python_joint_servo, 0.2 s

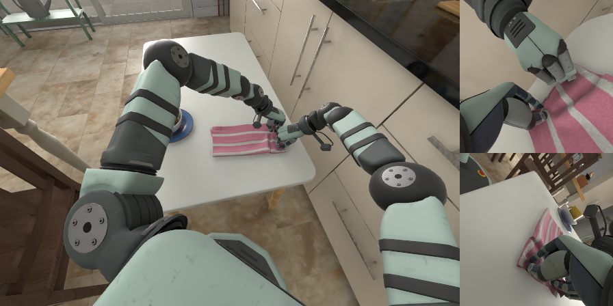R joints 95 -9 47 38 16 -63 -119, 551 87 565, 7 7 -100, -49 87 2, 0, tips 12 33 103, 14 46 104, 5 38 53, -8 36 47. L joints 112 25 30 80 2 -18 -68, 606 145 565, 2 -3 -100, -64 77 -3, 0, tips 12 -31 104, 14 -45 105, 5 -36 58, -8 -35 51. Torso joints 406. Camera 113 39 1126, 46 29 -84, 54 -84 0
right.servo_j([1.657, -0.166, 0.813, 0.667, 0.278, -1.098, -2.071])
right.gripper.move(0.000)
right.move_thumb(0.012, 0.033, 0.103)
right.move_index(0.014, 0.046, 0.104)
right.move_middle(0.005, 0.038, 0.053)
right.move_ring(-0.008, 0.036, 0.047)
left.servo_j([1.958, 0.443, 0.530, 1.397, 0.035, -0.309, -1.187])
left.gripper.move(0.000)
left.move_thumb(0.012, -0.031, 0.104)
left.move_index(0.014, -0.045, 0.105)
left.move_middle(0.005, -0.036, 0.058)
left.move_ring(-0.008, -0.035, 0.051)
torso.move(0.406)

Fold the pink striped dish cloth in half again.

right.servo_j([1.654, -0.167, 0.812, 0.663, 0.277, -1.100, -2.071])
right.move_thumb(0.013, 0.034, 0.103)
right.move_middle(0.005, 0.037, 0.056)
right.move_ring(-0.008, 0.035, 0.050)
left.servo_j([1.956, 0.442, 0.530, 1.396, 0.034, -0.310, -1.187])
left.move_thumb(0.013, -0.031, 0.104)
left.move_index(0.014, -0.044, 0.104)
left.move_middle(0.005, -0.037, 0.060)
left.move_ring(-0.008, -0.034, 0.052)
